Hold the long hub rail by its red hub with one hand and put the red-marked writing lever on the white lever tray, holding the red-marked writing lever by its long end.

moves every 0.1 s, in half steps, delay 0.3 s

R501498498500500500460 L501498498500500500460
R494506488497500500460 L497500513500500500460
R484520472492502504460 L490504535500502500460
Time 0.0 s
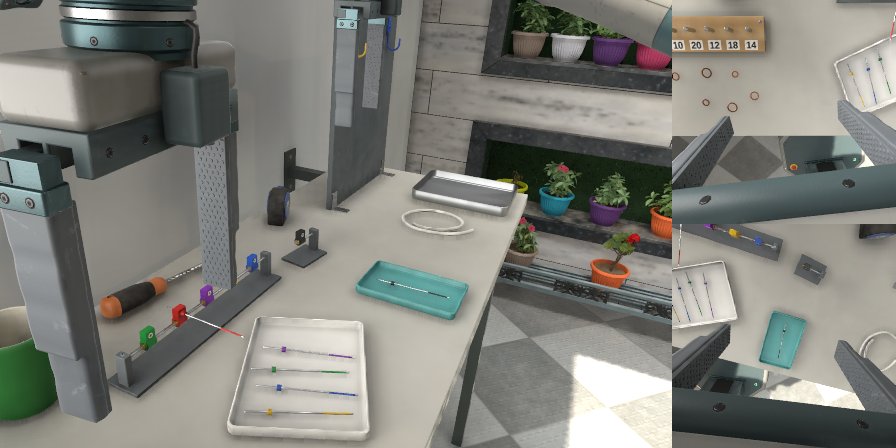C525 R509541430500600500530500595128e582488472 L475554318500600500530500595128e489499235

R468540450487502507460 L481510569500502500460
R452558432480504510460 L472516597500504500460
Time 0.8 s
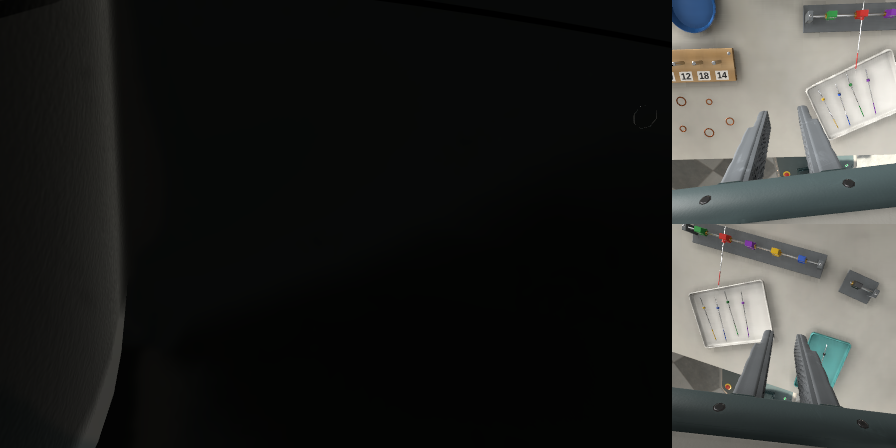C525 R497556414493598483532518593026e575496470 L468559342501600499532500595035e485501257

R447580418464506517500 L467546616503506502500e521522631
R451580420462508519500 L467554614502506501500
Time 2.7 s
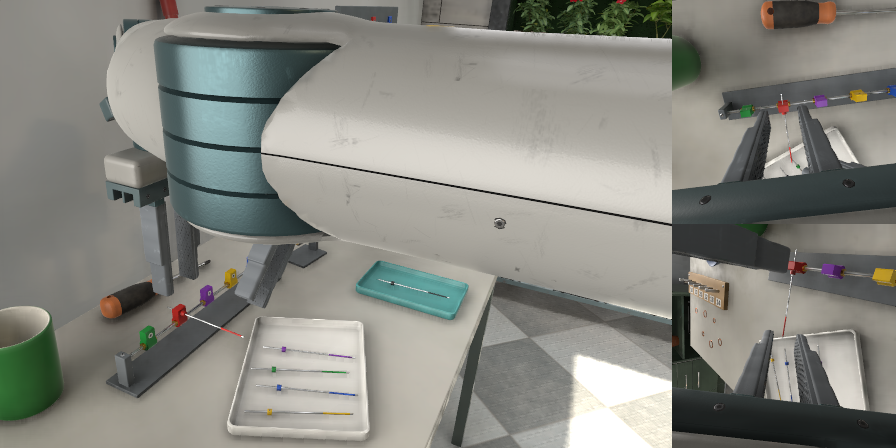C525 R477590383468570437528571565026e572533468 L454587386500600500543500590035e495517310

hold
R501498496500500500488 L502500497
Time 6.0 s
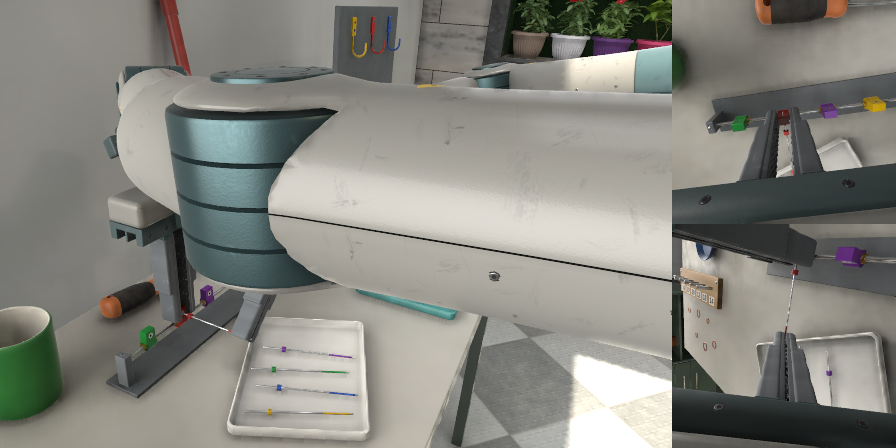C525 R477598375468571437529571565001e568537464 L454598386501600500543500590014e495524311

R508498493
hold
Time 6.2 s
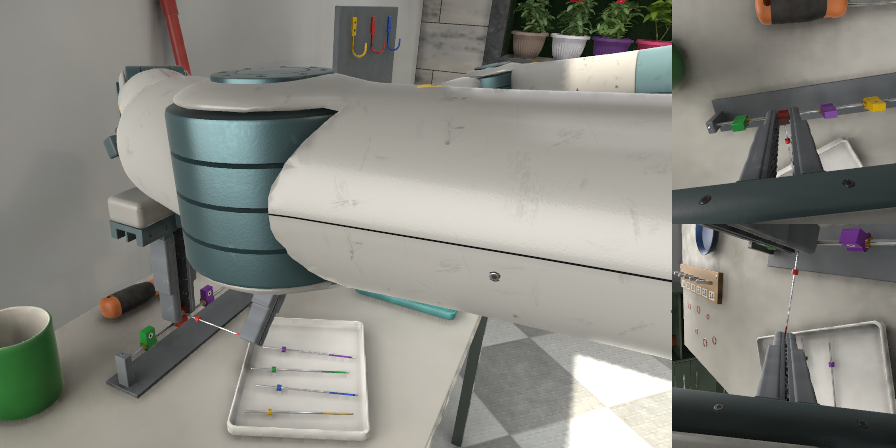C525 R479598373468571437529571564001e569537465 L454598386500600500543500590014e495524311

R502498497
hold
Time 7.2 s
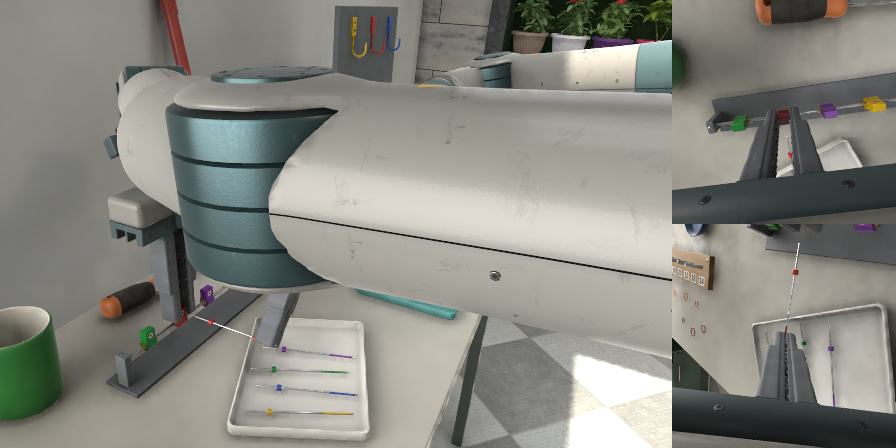C525 R484598373473578443527563573001e567532465 L454598386501600500543500590014e495524311

R564506545541478489500
R562510544541478489500
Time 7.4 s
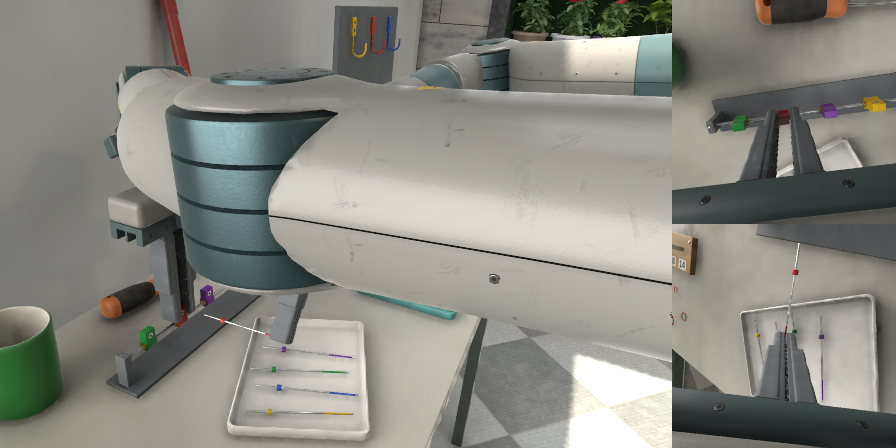C525 R489598375479585451524553581001e565527465 L454598386501600500543500590014e495524311

R556514542540480488500
R550520537540480488500
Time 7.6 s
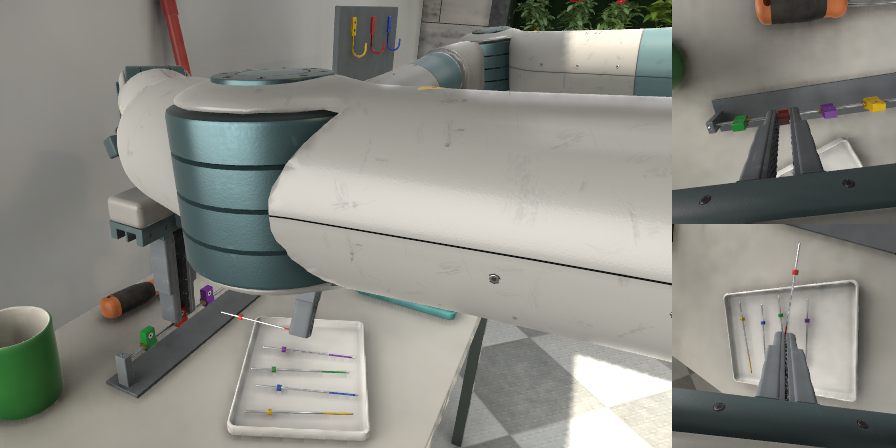C525 R495599379485591461520541589001e564523465 L454598386501600500543500590014e495524311

R539522528539480490500
R525520517535482492500e451478462
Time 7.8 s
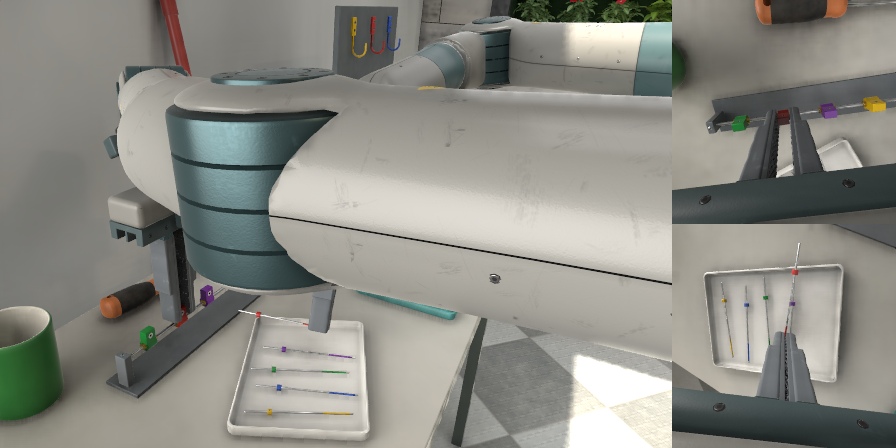C525 R500599383490595472515530594001e563519464 L454598386500600500543500590014e495524311

R514520508526488493500e457488461
R506522502
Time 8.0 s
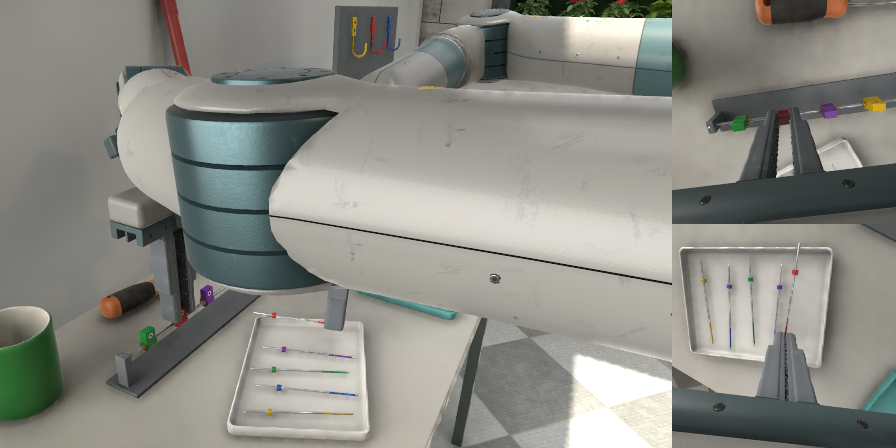C525 R505601387494598483510518598001e561517463 L454598386500600500543500590014e495524311

R503522500
R503518500
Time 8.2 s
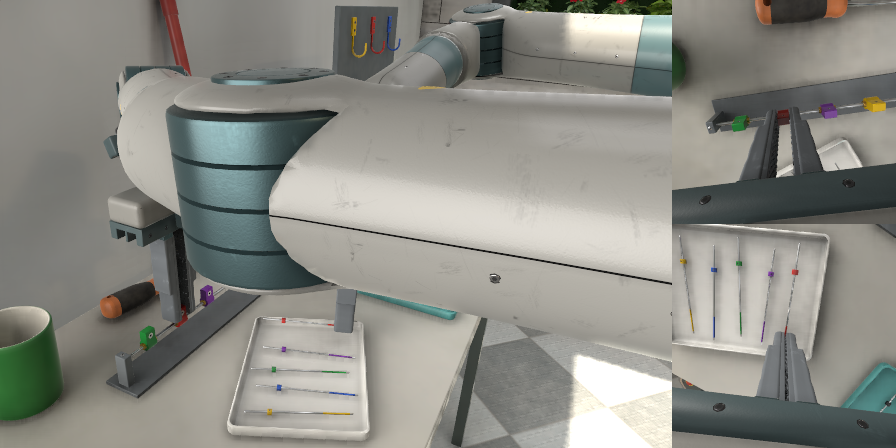C525 R507603389498600494504506600001e557515460 L454598386501600500543500590014e495524311

R501512498
hold
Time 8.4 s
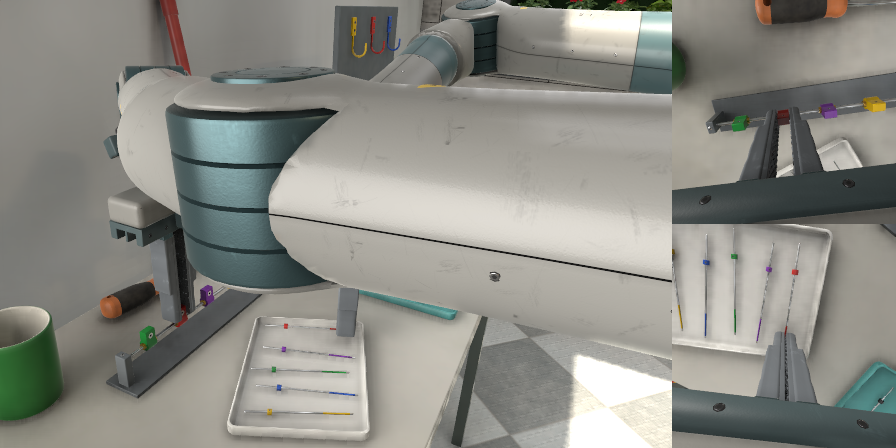C525 R508605390499600499502501600001e555515457 L454598386501600500543500590014e495524311

hold
hold
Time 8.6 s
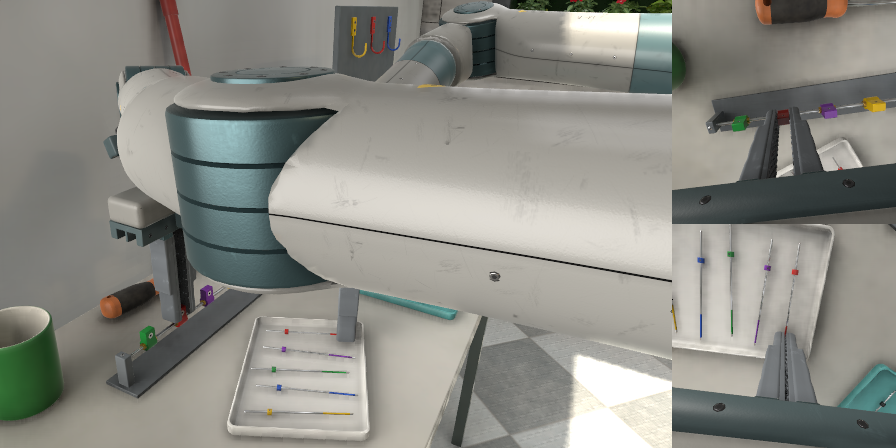C525 R508607390500600500502500600001e554516457 L454598386501600500543500590014e495524311

R501498496500500500512
hold
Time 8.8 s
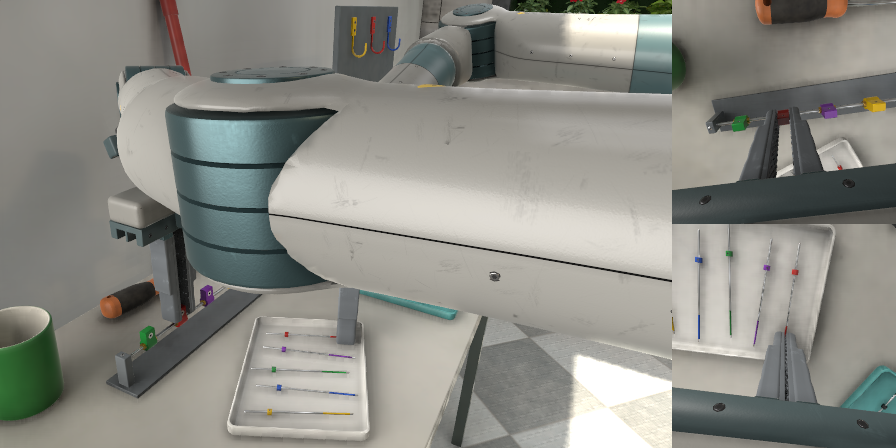C525 R508608390500600500502500600001e554516457 L454598386501600500543500590014e495524311

hold
R501498498
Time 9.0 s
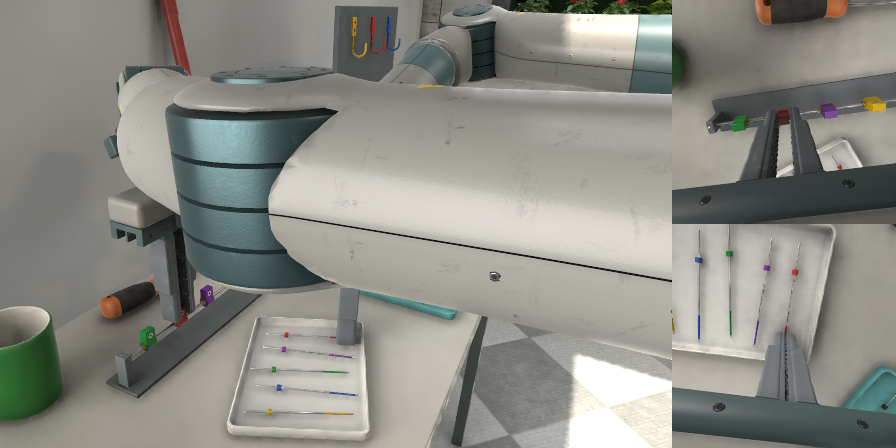C525 R508608390500600500502500600001e554516457 L454598386500600500543500590014e495524311

R501496498 L502498497500500500520
R501488498
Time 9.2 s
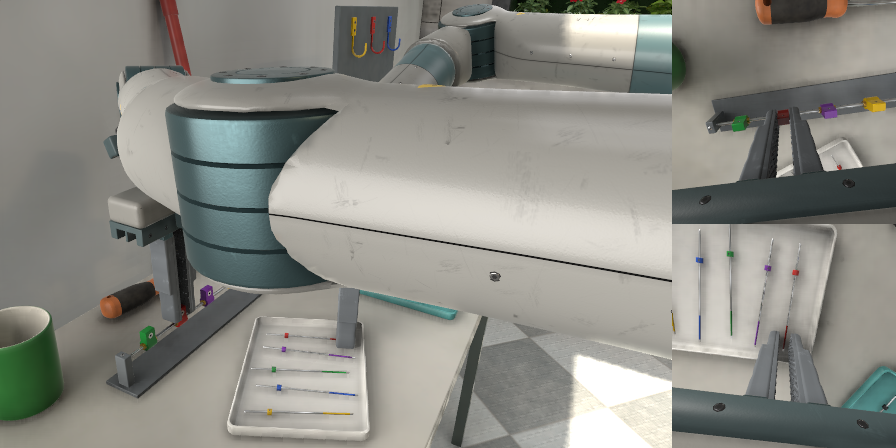C525 R508608390500600500502500600013e554517457 L454598386500600500543500590014e495524311

R501478498 L502496497
R501460498 L502486497
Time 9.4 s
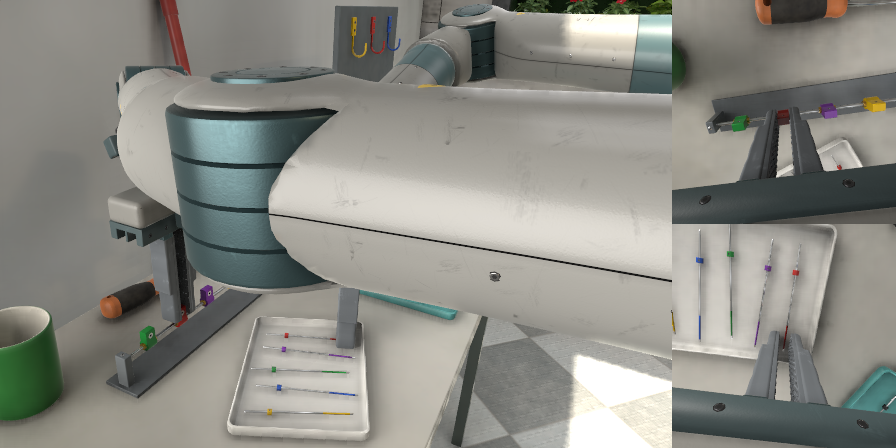C525 R508608390500600500502500600013e554517457 L454598386501600500543500590014e495524311

R501442498500500500513 L502470497
R501424498 L502440497e500462500
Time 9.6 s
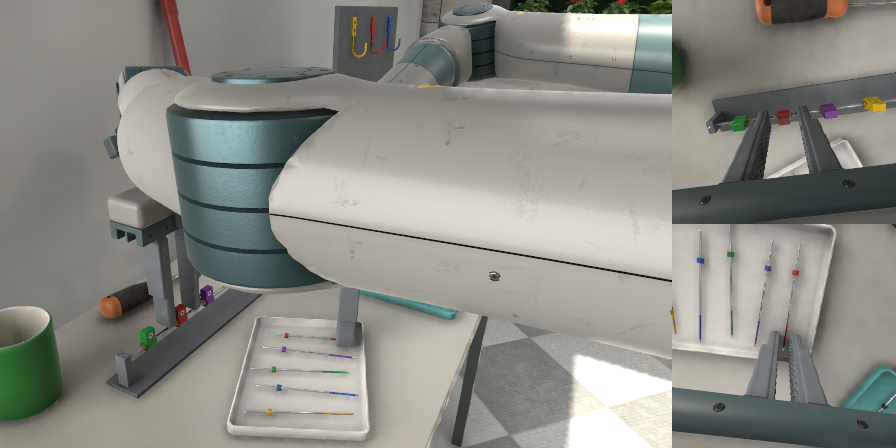C525 R508607390500600500502500600013e554516457 L454598386501600500543500590034e495524311

R502414497 L502416497
R502418497 L502410497
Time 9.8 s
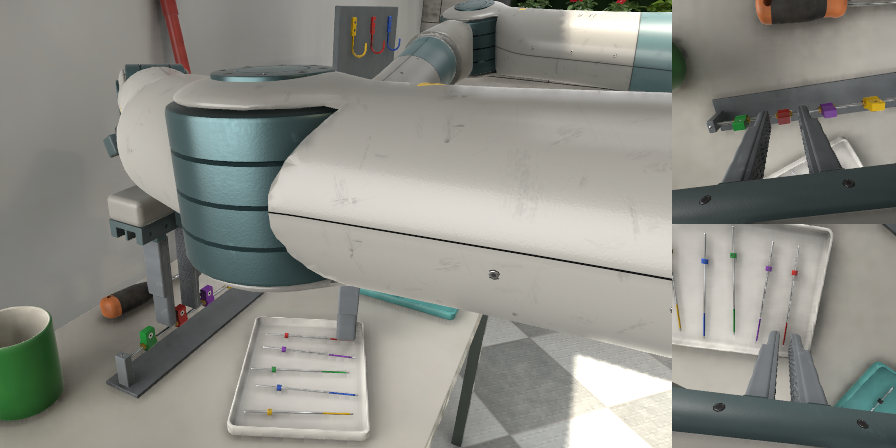C525 R508604390500600500502500600013e554515457 L454597386501600500543500590034e495523311

R502430497 L502422497
R501454498e501472498 L502450497
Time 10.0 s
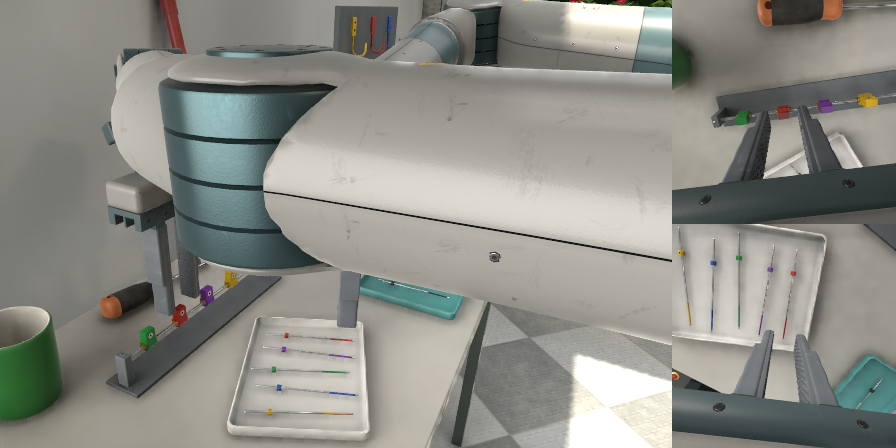C525 R508597390500600500502500600026e555511458 L454592386500600500543500590034e495521311

hold
hold
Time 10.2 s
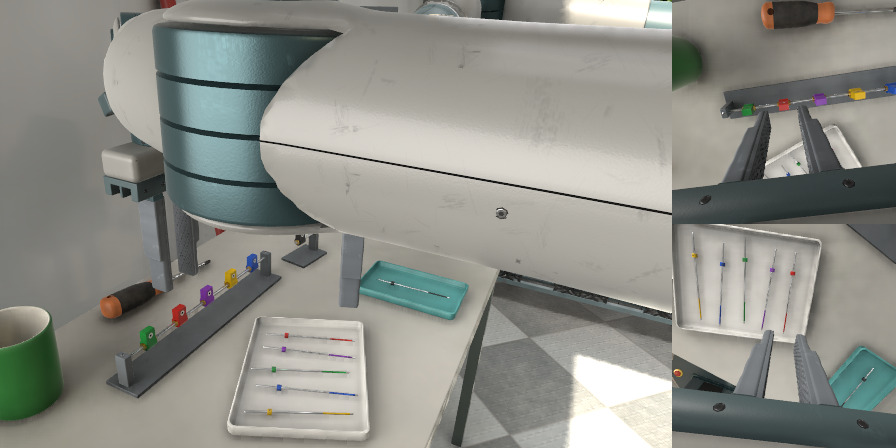C525 R508590390499600500502500600026e556507458 L454584386500600500543500590034e495515310

hold
hold
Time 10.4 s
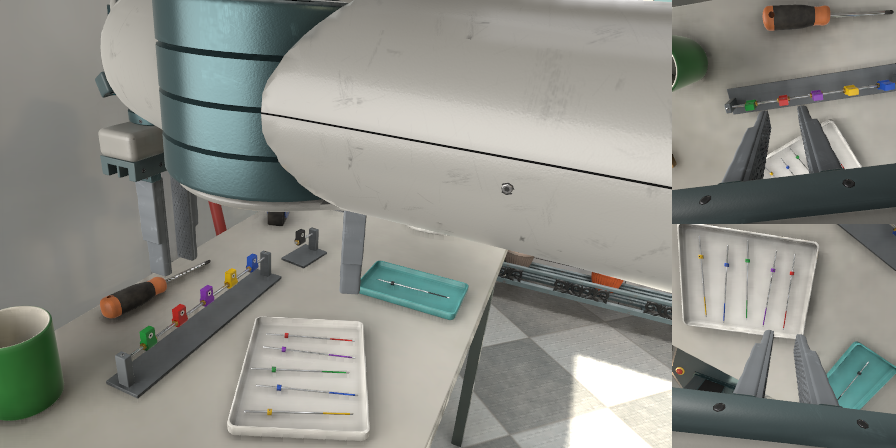C525 R508586390499600500502500600026e556504458 L454580386500600500543500590034e495513310

hold
hold
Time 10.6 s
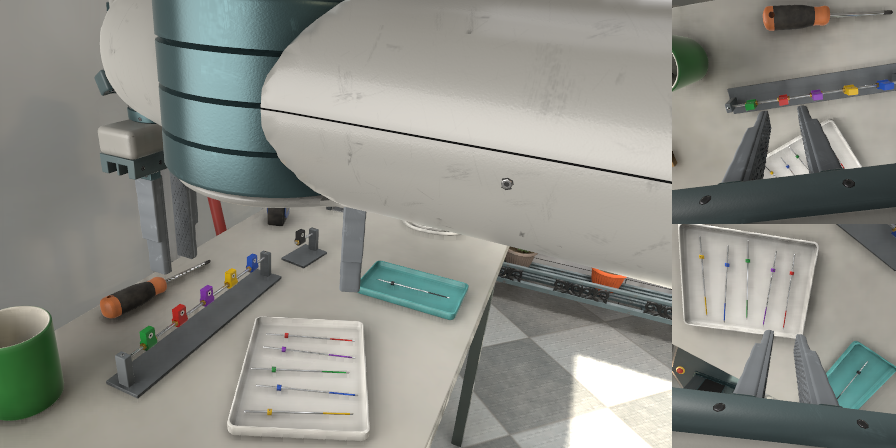C525 R508586390500600500502500600026e556503458 L454580386501600500543500590034e495512310

hold
hold
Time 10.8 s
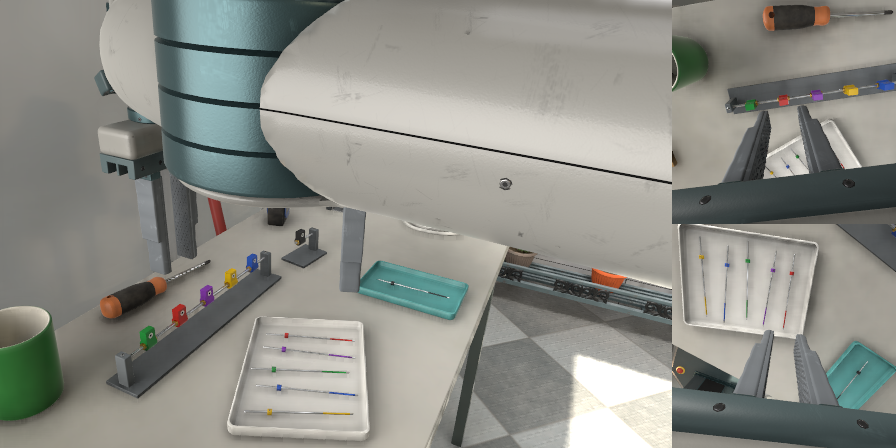C525 R508586390500600500502500600026e556503458 L454580386501600500543500590034e495512310

hold
hold
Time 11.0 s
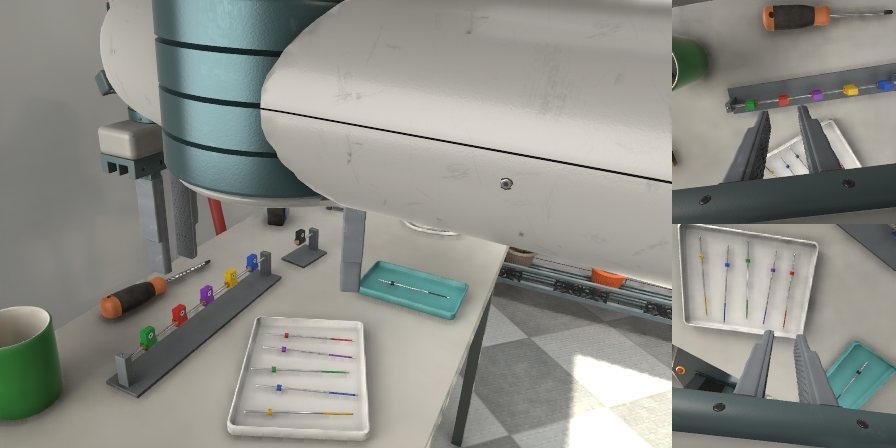C525 R508586390500600500502500600026e556503458 L454580386501600500543500590034e495512310

hold
hold
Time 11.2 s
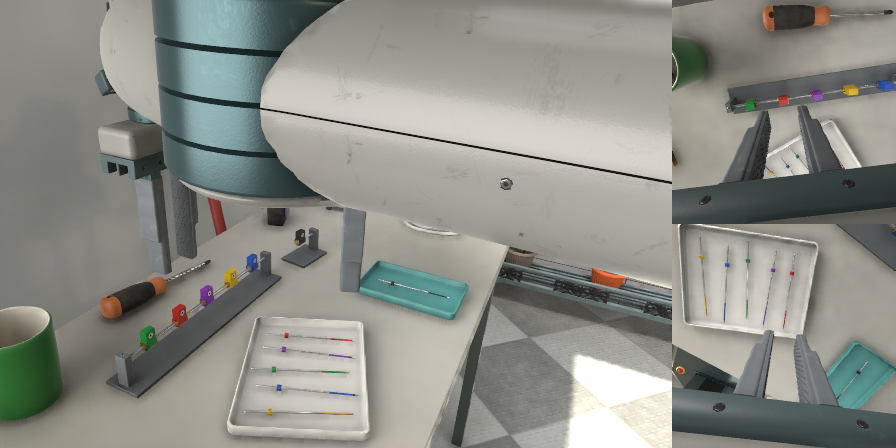C525 R508586390500600500502500600026e556503458 L454580386501600500543500590034e495512310

done
